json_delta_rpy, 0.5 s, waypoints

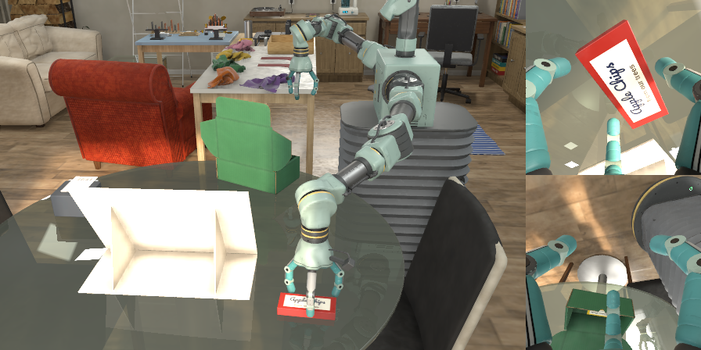R 381 -239 221, 0 0 -100, -75 66 0, 88, tips 0 -52 147, 45 26 147, -45 26 147. L 308 803 25, 1 9 -100, 6 99 9, 100, tips 0 58 147, 50 -30 147, -50 -29 147. Base. Camera 307 1750 762, 11 -90 -41, -99 -11 -2

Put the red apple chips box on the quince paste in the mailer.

{"right": {"position": {"x": 0.2, "y": 0.1, "z": 0.0}, "thumb": {"thumb_x": 0.0, "thumb_y": 0.2, "thumb_z": 0.0}, "index": {"index_x": 0.1, "index_y": 0.1, "index_z": 0.1}, "middle": {"middle_x": -0.8, "middle_y": 0.4, "middle_z": 0.0}}, "left": {"position": {"x": -1.0, "y": -27.3, "z": -9.6}, "rotation": {"roll": -5.3, "pitch": 0.3, "yaw": 0.0}, "grip": 0.70, "thumb": {"thumb_x": 0.0, "thumb_y": -0.1, "thumb_z": -0.1}, "index": {"index_x": 0.3, "index_y": 0.1, "index_z": 0.0}, "middle": {"middle_x": -0.2, "middle_y": 0.1, "middle_z": 0.0}}}
